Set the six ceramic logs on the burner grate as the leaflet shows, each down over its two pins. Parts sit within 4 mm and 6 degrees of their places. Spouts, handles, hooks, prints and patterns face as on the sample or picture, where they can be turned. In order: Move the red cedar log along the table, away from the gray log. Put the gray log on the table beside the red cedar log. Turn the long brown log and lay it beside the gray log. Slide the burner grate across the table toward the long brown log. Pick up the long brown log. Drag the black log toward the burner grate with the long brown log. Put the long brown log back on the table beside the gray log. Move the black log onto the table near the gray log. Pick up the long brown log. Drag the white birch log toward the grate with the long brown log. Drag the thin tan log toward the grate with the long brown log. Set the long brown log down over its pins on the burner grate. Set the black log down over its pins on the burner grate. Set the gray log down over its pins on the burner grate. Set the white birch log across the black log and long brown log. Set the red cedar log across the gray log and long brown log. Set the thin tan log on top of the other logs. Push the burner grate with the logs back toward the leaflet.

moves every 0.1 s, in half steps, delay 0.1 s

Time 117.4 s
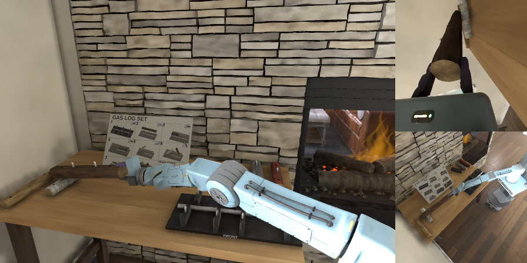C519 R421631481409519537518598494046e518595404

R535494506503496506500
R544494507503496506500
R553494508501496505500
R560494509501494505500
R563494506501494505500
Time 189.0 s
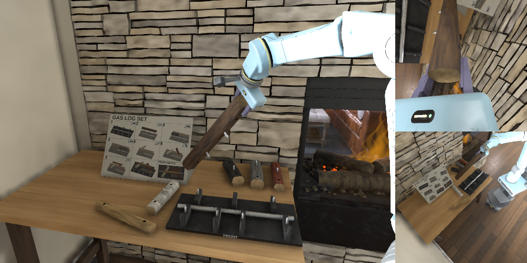C519 R531551458475577559458437565047e584508358

R565466479478514490500
R555472476479516493500
R545476473477520496500
R536480470476522498500
R529486470479524500500
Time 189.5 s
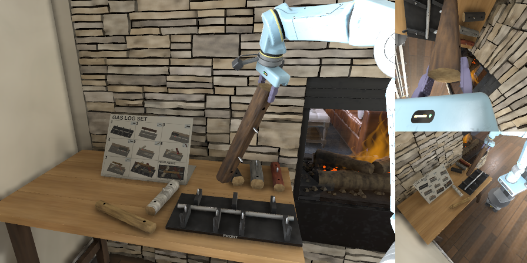C519 R547543451493592538464462585047e585508359

R524488470479526500500
R517490470480528498500
R509492475482530499500
R507494479486530501500
R507494479486532501500
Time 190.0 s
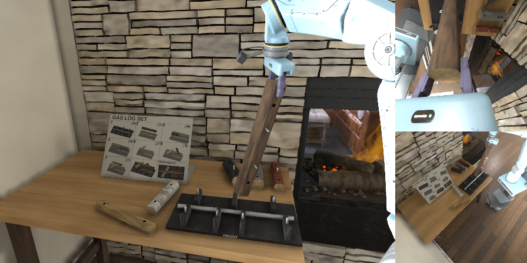C519 R553540443504598518487483598046e583509362

R504496481487534499500
R497498485486534501500
R497498489487534502500
R498496492491534504500
R497496494490536506500
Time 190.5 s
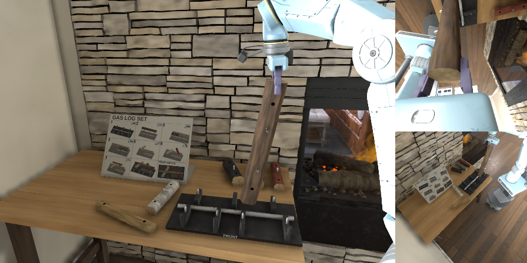C519 R554540439508600502519496598046e581510365

R496496495485534505500
R497498498484534507500
R498500496487532511500
R498500492486530513500
R498504492480528514500
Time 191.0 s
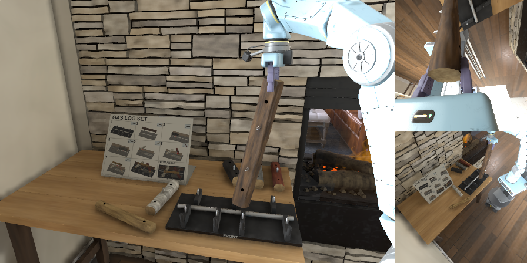C519 R553540438499599488549511586046e579512370

R497510489479526516500
R499516486478524518500
R501524482476522518500
R501534482473518519500
R499544481474516522500
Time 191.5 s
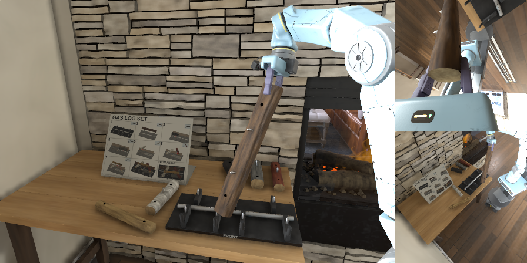C519 R553546434479593470564536568046e580512371

R497552482476516526500
R497562485477514528500
R496568486476512530500
R497576494479512532500
R498576499484514532500
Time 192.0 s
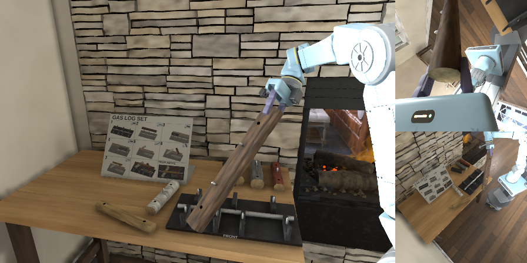C519 R552563430453577457560564548047e582512371

R501578503486514533500
R502578508485514535500
R508576514486516533500
R512576519487518534500
R519574520488518532500
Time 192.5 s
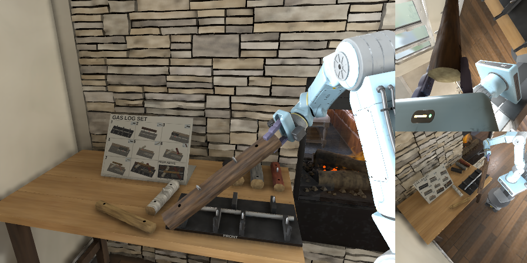C519 R553586433427555460546583531047e580516382

R522572522486518533500e515544582
R529572526486520533500e524550587
R532570528486520533500e531556587
R536570530487520531500e543562587
R537570535487522531500e551568584
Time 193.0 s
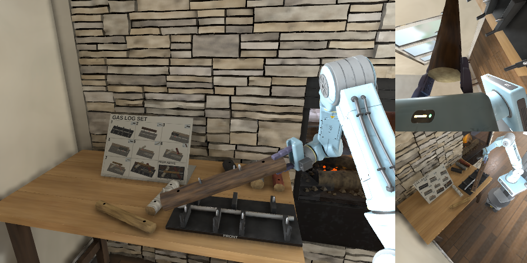C519 R560607440408528471525596514046e584529404

R540570539489522531500e555574580
R538570542492522530500e559580573
R535572548493524528500e557582565
R527570545498522524500e550578554
R515560530502514517500e537564540
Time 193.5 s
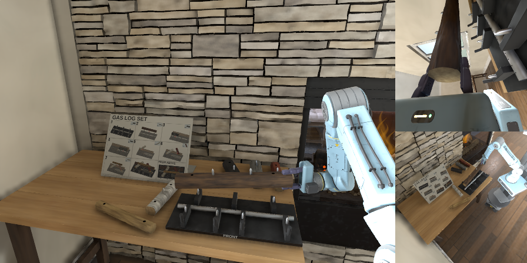C519 R570627452400505493505600502046e597550425

R505542515502506513500e525544526
R500520504e515522513
Re514506503
Re514500499
Re516500500
Re514500499
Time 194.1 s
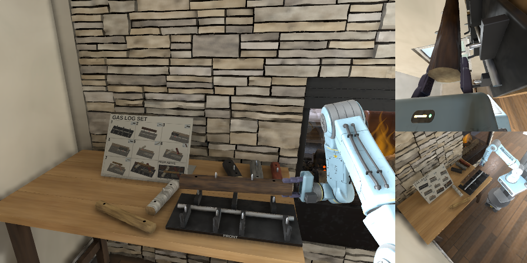C519 R572636455400502497502600502046e600561431

Re514500499
Re513500501
R500498500e513502501
R501502498501502510500e517504503
R503506499e520508505
R504508498500502512500e519512506
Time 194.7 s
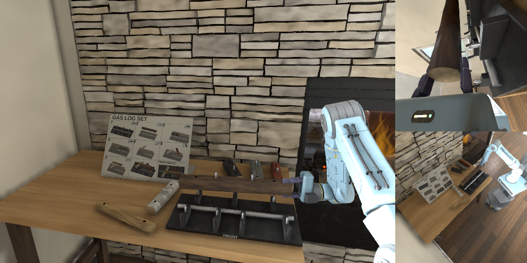C519 R572636455400502498502600502046e601561431

R504508498499502513500e519512506
Re519508504
R500498500501500510500e513500501
Re513498498
Re513500501
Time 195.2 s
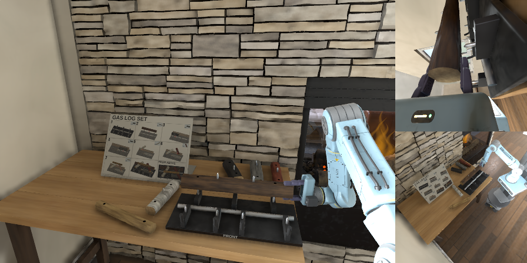C519 R572638455400500500500600501046e602563433

Re514500499
R500498500501500510500e514498499
Re514498499
R500496500e514498499
Re514496499
Re514498499
Re514498499
R500500500e512502502
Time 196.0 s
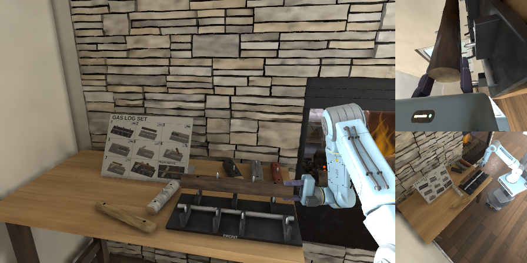C519 R572638455400500500500600501046e602564433

R499506502e514506503
R497510501e516508504
R498508499e514506503
R501508498e514506503
R500508500e516508504
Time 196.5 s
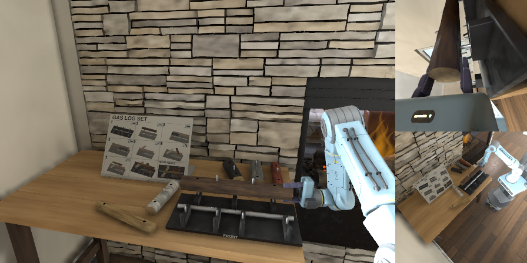C519 R572641455400500500500600501046e602565434

R500508500e514506503
R500508500e514506503
R500508500e512504502
R500506500e517506503
R500508500e514506503
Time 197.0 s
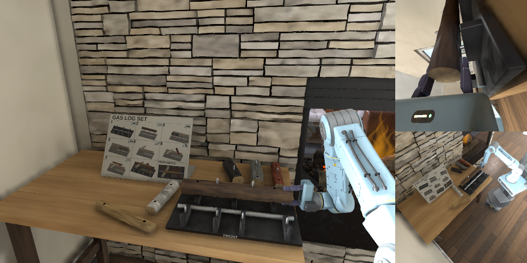C519 R572644455400500500500600501046e602568435

R500508500e514508503
R498504499e515504502
R500500500502500501515e514500499
R500498500
hold
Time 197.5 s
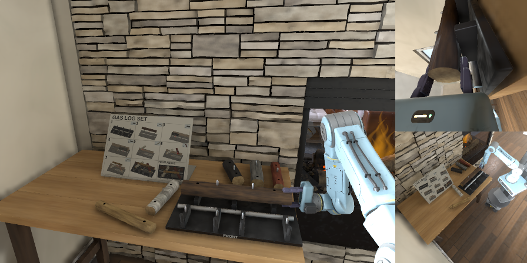C519 R572646455400501500501600501052e603569435

hold
hold
R500500500
hold
hold
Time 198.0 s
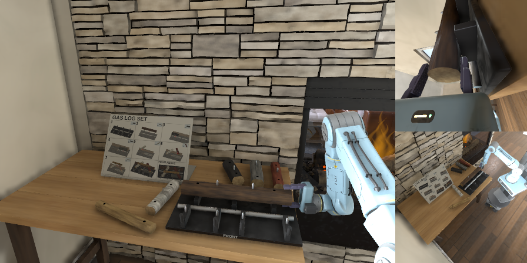C519 R572646455400500500500600501062e604570435

R506504497
R516506496
R534506492
R550502489
R560498488
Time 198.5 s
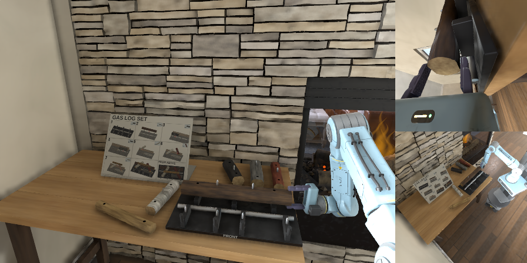C519 R578647454400499500499600501062e608571435

R560494488
R547478490
R533462494
R515462497
R504472500500498500510
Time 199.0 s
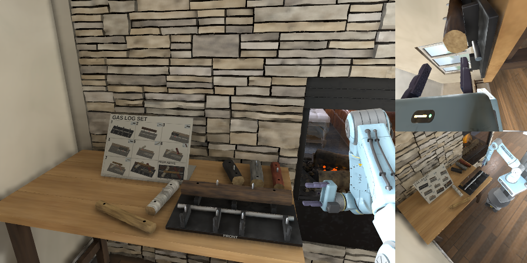C519 R590641451400500500500600501062e619567432

R499484502504496498500
R498490503507494495500
R494490506513490494500
R492488509519486490500
R491486511525482489500
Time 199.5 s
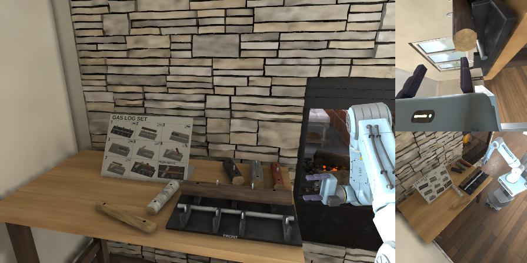C519 R590637452400504494503600509072e618562430

R491484511528480488500
R490484513528480488500
R490484513528480488500
R490484513528480488500
R492484514526480487500
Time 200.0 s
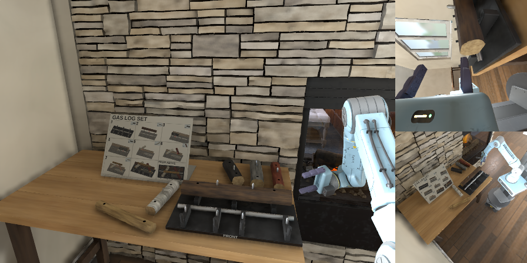C519 R587633456404519478510593536072e613557428

R492486514526478487500
R492488514528478488500
R492486514527480490500
R492486514527480490500
R491488516527478490500
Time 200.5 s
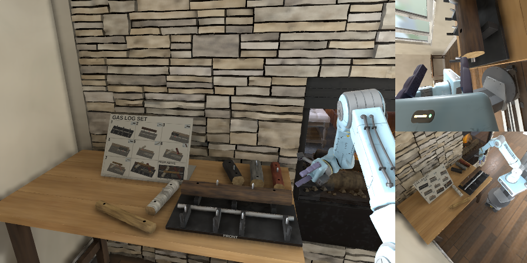C519 R585629460413537467510579560072e608552425

R493488517527478490500
R492488518525478489500
R492486518527478490500
R492488518527478490500
R491488520527478490500
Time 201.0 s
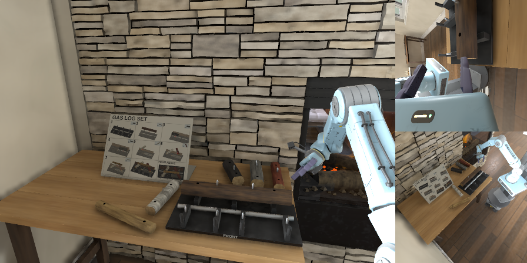C519 R583625464425554461502560580072e603548423

R490488522527478490500
R490490522526476492500
R489490524526476492500
R488488525526478492500
R486488524526476492500
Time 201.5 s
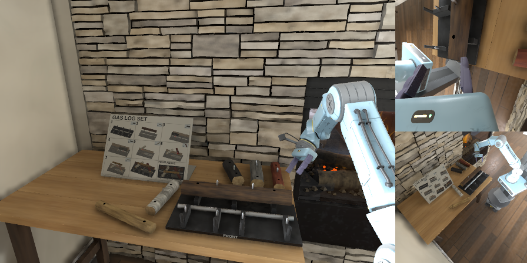C519 R580622471440570462487539591072e598546422

R485490526526476492500
R481492529526476492500
R479492529526476494500
R480494528525476493500
R480494528525474493500
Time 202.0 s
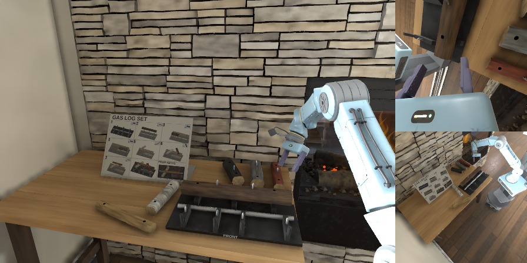C519 R575619478453583468467518593072e593544421

R477496528525474493500
R476498530525474493500
R473498531525474493500
R473498531523474492500
R472498528523474492500
